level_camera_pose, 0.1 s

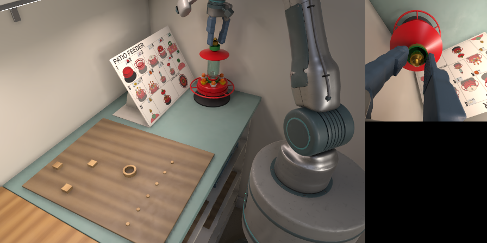R 111 425 1083, -9 99 -4, -93 -10 -35, 34. Base. Camera 694, -1 61 79, 100 1 0
R528606521491599496407490465034 B500500500

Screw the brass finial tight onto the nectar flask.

R529606519493599491435489425034
